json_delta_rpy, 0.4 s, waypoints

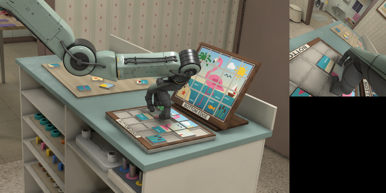R 634 96 19, -1 0 -100, -39 92 0, 27, tips 23 25 129, 22 87 131, 8 54 76, -14 51 68. Base. Camera 377 -1286 611, 14 93 -35, 99 -12 7

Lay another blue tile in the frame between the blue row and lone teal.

{"arm": {"position": {"x": 0.0, "y": -0.1, "z": -0.4}, "rotation": {"roll": 0.1, "pitch": -0.5, "yaw": -0.5}, "grip": 0.26, "thumb": {"thumb_x": -0.2, "thumb_y": -2.6, "thumb_z": 0.0}, "index": {"index_x": 0.0, "index_y": 2.4, "index_z": 0.0}, "middle": {"middle_x": 0.0, "middle_y": -0.5, "middle_z": 0.7}, "ring": {"ring_x": 0.0, "ring_y": 0.0, "ring_z": 1.2}}, "base": {"forward": 0.3, "left": 0.0, "turn_left": 0.0}}
